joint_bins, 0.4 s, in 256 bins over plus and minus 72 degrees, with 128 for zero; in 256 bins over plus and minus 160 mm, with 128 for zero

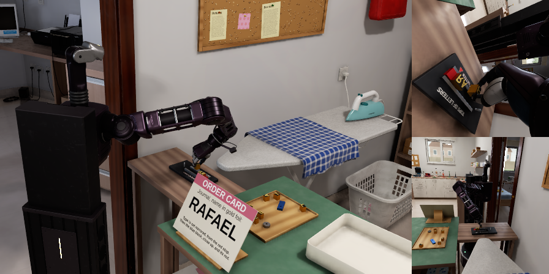R joints -37 111 0 90 -26 76 8, 342 -365 918, 29 37 -88, -79 61 -1, 8, tips 13 26 104, 14 54 105, 5 38 53, -9 36 47, -18 35 42. Torso joints 650. Base. Camera -1348 -766 1805, 89 20 -40, 23 -97 3

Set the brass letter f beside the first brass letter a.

129 128 127 128 128 128 128 0 128 128 128 128 128 128 128 128 128 128 128 128 128 128 128 128 128 128 128
